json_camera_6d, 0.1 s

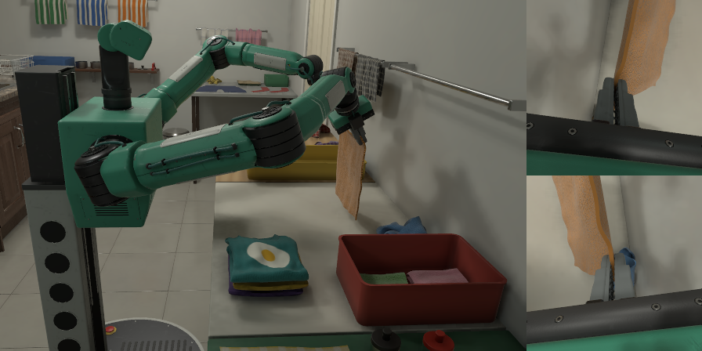R 279 -103 1251, 43 64 64, 87 -49 -9, 3. L 258 -178 1450, 51 86 3, -86 50 10, 3. Base. Camera 610, 3 -94 -34
{"right": {"position": [0.279, -0.103, 1.251], "rotation": [-0.253, -0.592, 0.765, 0.867, -0.490, -0.093], "gripper": 0.003}, "left": {"position": [0.258, -0.178, 1.450], "rotation": [-0.068, 0.073, -0.995, -0.860, 0.502, 0.095], "gripper": 0.003}, "base": [0.000, 0.000, 0.000]}

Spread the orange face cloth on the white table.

{"right": {"position": [0.266, -0.079, 1.259], "rotation": [-0.247, -0.589, 0.770, 0.875, -0.476, -0.083], "gripper": 0.003}, "left": {"position": [0.245, -0.153, 1.457], "rotation": [-0.055, 0.075, -0.996, -0.869, 0.488, 0.085], "gripper": 0.003}, "base": [0.000, 0.000, 0.000]}
